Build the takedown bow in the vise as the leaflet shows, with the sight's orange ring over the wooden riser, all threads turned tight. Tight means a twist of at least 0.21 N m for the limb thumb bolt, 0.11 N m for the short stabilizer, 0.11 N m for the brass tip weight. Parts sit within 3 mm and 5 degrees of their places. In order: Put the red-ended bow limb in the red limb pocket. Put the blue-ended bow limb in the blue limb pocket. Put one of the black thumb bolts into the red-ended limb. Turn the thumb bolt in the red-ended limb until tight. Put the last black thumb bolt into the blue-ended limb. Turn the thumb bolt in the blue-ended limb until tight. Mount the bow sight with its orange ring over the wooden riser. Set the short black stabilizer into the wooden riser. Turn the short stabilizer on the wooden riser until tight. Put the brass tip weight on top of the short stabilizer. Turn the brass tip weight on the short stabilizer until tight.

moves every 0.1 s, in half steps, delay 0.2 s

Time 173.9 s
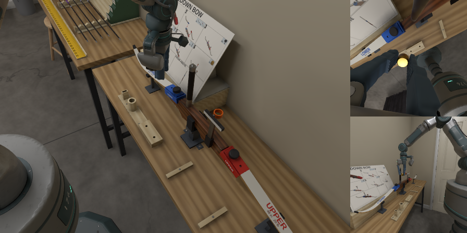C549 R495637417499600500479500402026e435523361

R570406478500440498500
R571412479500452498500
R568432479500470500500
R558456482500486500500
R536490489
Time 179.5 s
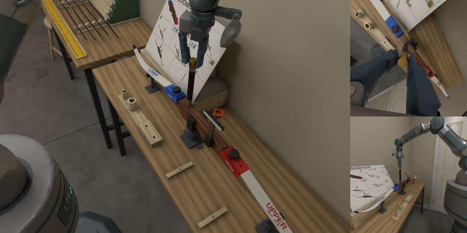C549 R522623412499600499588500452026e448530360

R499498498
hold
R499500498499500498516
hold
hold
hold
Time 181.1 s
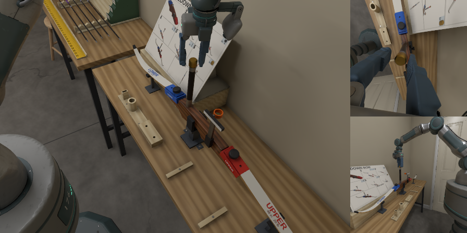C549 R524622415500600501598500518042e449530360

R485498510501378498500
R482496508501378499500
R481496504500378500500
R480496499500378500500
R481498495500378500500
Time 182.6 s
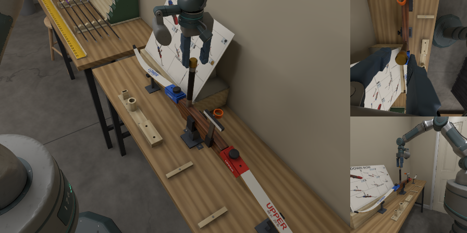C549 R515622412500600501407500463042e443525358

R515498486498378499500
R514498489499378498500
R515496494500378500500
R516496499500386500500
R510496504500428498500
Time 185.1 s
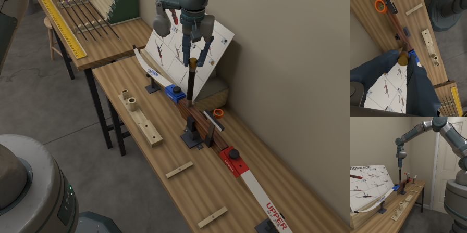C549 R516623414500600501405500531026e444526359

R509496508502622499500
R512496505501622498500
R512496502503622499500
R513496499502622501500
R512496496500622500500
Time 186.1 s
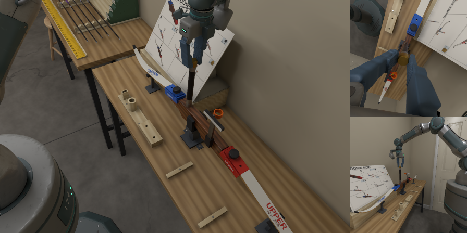C549 R522623415500600501583500556026e448530361

R498498485500624500500
R495498486500624500500
R494498487500614500500
R494498492500572500500
R497498495500528500500
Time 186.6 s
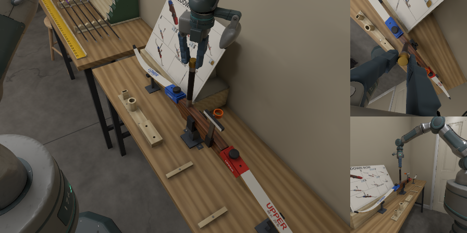C549 R522623412500600501587500451026e447529359

hold
hold
R499498499500500500516
hold
hold
hold
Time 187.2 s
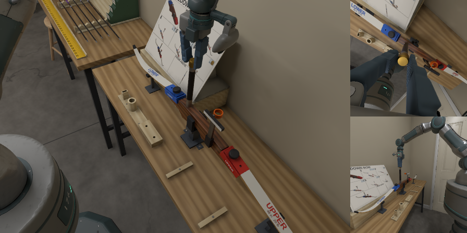C549 R522623411500600501574500433026e447528359

R497496497500492500500
R503496500500450500500
R510496505502406499500
R509498511500382500500
R503498514500378500500
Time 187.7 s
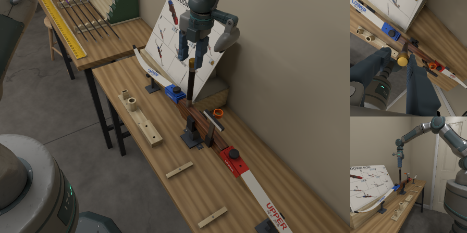C549 R522623412500600501583500444042e447529359

R497496517500378500500
R491496514500378500500
R488496511501378498500
R485498510501378498500
R482498508500378500500
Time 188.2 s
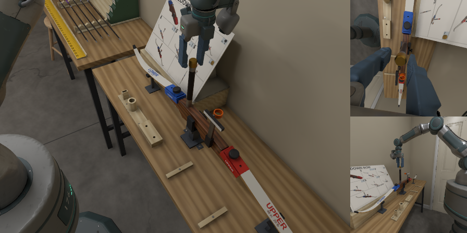C549 R523623415500600501593500538042e449531361

R481498504500376500500
R480496500500376500500
R481496493500378500500
R480496491500378500500
R483498487500378500500
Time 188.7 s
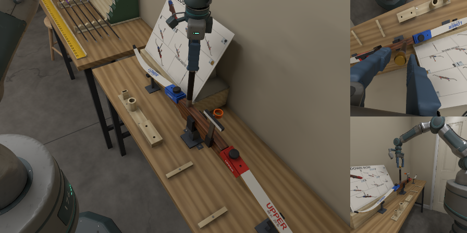C549 R519623418501600501495499600042e446529362

R485498485500378500500
R487496481500378500500
R490496480498378501500
R495498478497378499500
R500498480500378498500
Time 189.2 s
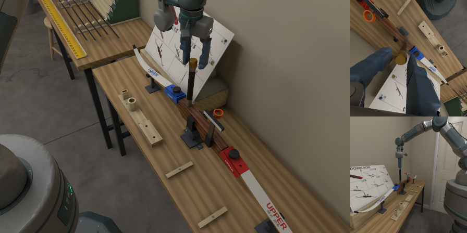C549 R515623415500600502408500540042e443526359

R505498478500378500500
R509496482500378500500
R510498485498376499500
R513498488498376499500
R514496489500378500500
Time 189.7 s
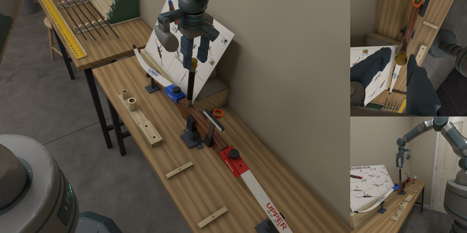C549 R515623411500600501417501445042e443525357

R517496495500378500500
R516498499500386498500
R508498502500428498500
R499498504500472500460
R495496502500496500460
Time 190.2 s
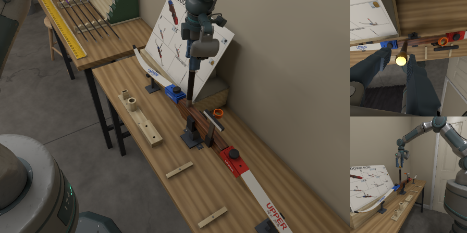C549 R520623409500600501523501403042e446527357

R497496501
hold
R496496499503508499500
R492496497503550499500
R488496498502594501500
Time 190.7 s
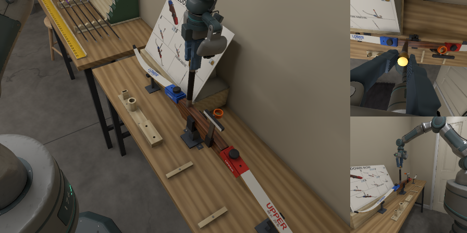C549 R520623410500600500534500406026e446527358

R486496499502618500500
R484496502502622500500
R487496505502622500500
R488496508503622501500
R490496510503622500500
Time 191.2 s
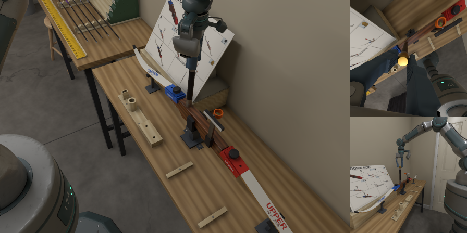C549 R518623410500600500468500405026e444526358

R493496512503624500500
R496496512503624499500
R499496512502622499500
R502496512502622500500
R504496511502622500500
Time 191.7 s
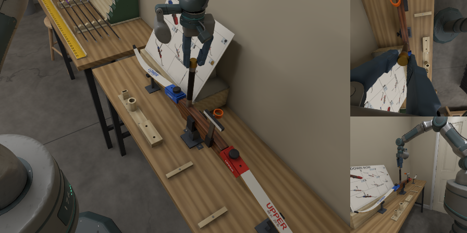C549 R516623413500600501400500499026e444526359

R506496508502622499500
R509496506502622499500
R510496503501622498500
R512496502500622500500
R513496497502622501500
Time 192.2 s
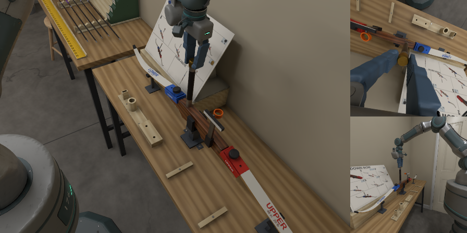C549 R518623416500600501454499589026e445528361

R512496494502624500500
R511496492500624500500
R509496490500622500500
R506496488500622500500
R505496485500622500500
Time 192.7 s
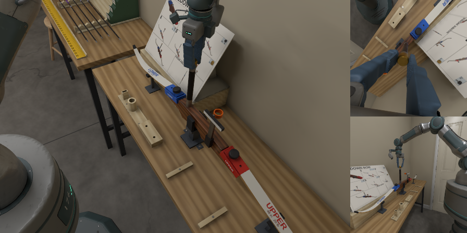C549 R521623416500600501560500580026e448530361

R501496485500622500500
R498496485500624500500
R495496486500624500500
R494496487500614500500
R494496492500574500500
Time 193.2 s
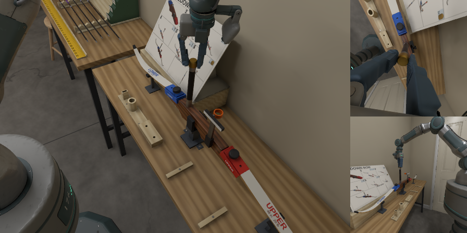C549 R522623413500600501600500493026e448529360

R497496495
hold
hold
R499496499500500500515
hold
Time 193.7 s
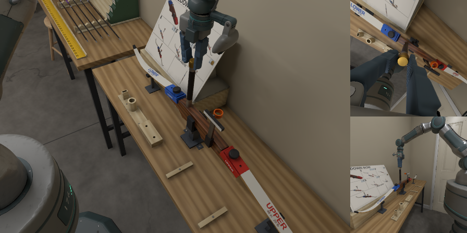C549 R522623411500600501574500433026e447528359

hold
R497498497
R501498499500472500500
R507496502500426500500
R509496508500392500500
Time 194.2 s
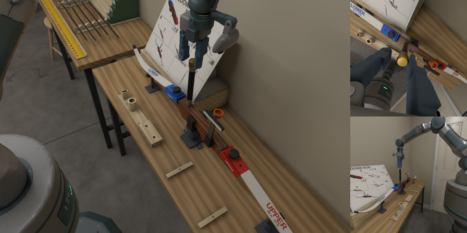C549 R522623411500600501575500434041e447528359

R506498511500378500500
R500498515502376499500
R493496514502378500500
R489496514500378500500
R486496512501378498500
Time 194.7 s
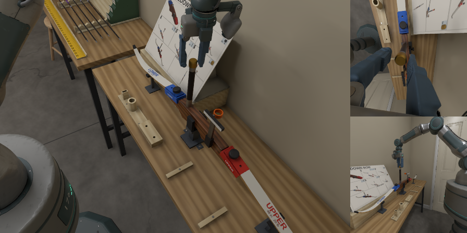C549 R523623415500600501596500528041e449530361

R484498508501378498500
R481496506500378500500
R480498502500378500500
R480498497500378500500
R480496493500378500500
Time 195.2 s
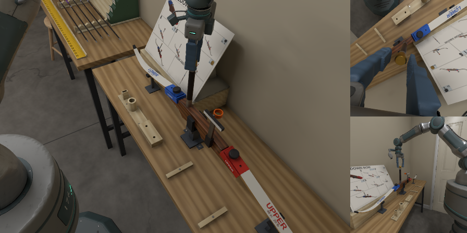C549 R520623418500600501529499596041e447530362

R481496489500376500500
R484498485500376500500
R485498483500378500500
R490496480500378500500
R493496479499378498500
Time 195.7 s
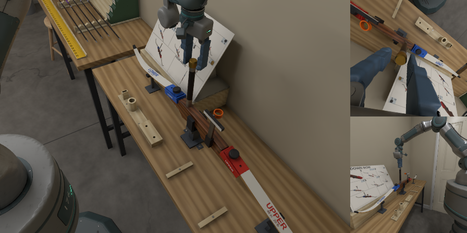C549 R516623416500600501419499559041e444527360

R500498479499378498500
R503498480500378500500
R507498481498378500500
R509496482498378499500
R510496485500378500500
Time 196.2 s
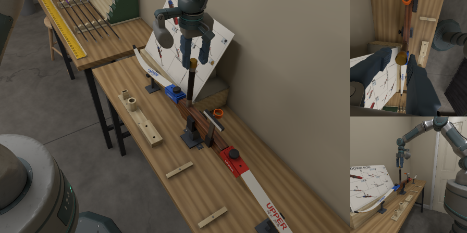C549 R515623411500600501411501454041e443525358

R514496489500378500500
R517498493499378498500
R516498497499376498500
R512498501500404500500
R503496505500452500500
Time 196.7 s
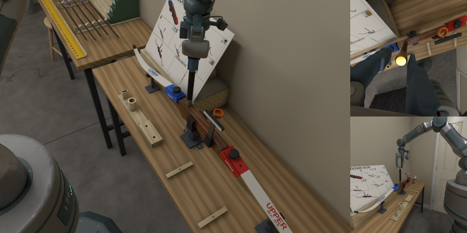C549 R519623409500600501502501400041e445526357

R497498503501486498460
R496496501
hold
hold
hold
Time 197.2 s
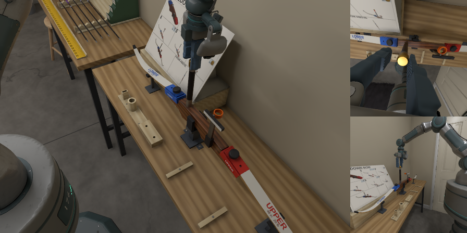C549 R520623410500600501535501406035e446527358

hold
R494498498502528501500
R491498497502574501500
R486498498502610501500
R484498500502622500500
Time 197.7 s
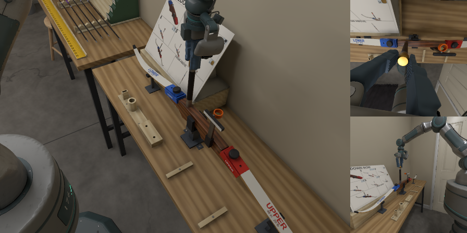C549 R520623410501600501528500404026e446527358

R486498503502622502500
R487498506503622501500
R489498509503622501500
R490498510503622500500
R495498511503622499500
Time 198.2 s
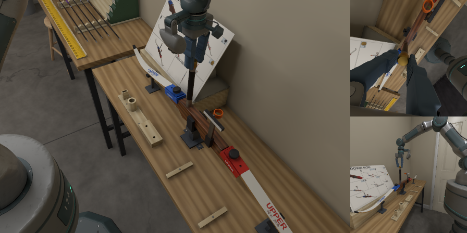C549 R517623411500600500423500437026e444526358

R498498512503622499500
R500498512502624498500
R503496512502624500500
R505496509500622500500
R507496508500622500500
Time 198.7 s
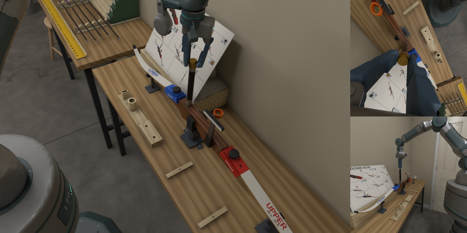C549 R516623415500600501409499542026e444527359

R510496504501622499500
R511496502501622498500
R511496500500622500500
R513496496502624500500
R512496493502624500500
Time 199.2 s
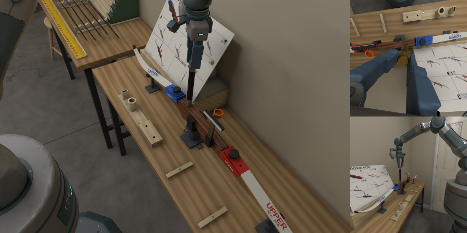C549 R519623417500600501497499600026e446529361

R510496491500622500500
R507496489500622500500
R505496487501622499500
R503498485500622500500
R500498485500622500500
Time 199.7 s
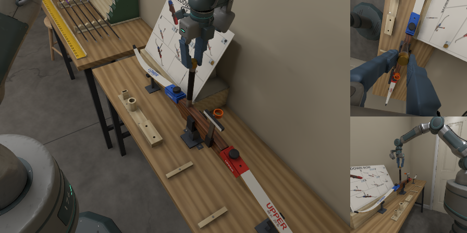C549 R522623415500600501583500556026e448530361

R496498485500624500500
R493498484500624500500
R495498489500596500500
R496498493500548500500
hold
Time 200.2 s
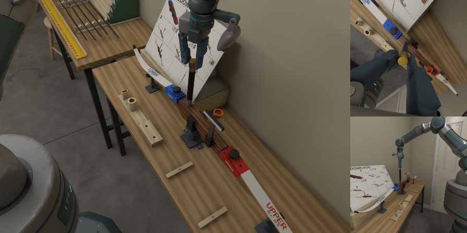C549 R522623411500600501582500442026e447529359

hold
R499498499500500500515
hold
hold
hold
R497496497500492500500
